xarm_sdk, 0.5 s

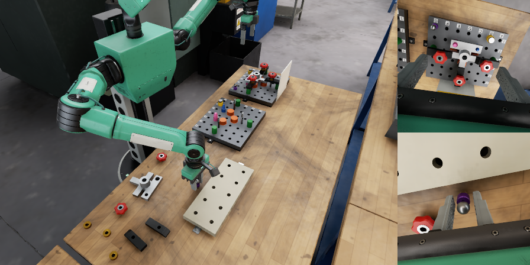R 660 -270 30, 0 0 -100, 12 -99 0, 30. L 386 453 286, 0 -1 -100, -18 98 0, 110. Base. Camera 1070 -683 824, -50 54 -67, 75 66 -4
right.set_servo_cartesian([660.0, -270.1, 30.2, 180.0, -0.1, 7.0])
right.set_gripper_position(228)
left.set_servo_cartesian([386.5, 453.0, 285.7, -179.7, -0.2, -169.7])
left.set_gripper_position(850)
base.move(0.0, 0.0, 0.0)

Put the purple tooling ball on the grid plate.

right.set_servo_cartesian([660.0, -269.9, 40.0, 180.1, -0.3, 7.0])
right.set_gripper_position(0)
left.set_servo_cartesian([386.4, 453.0, 285.7, -179.7, -0.2, -169.7])
base.move(0.1, -0.2, 0.0)
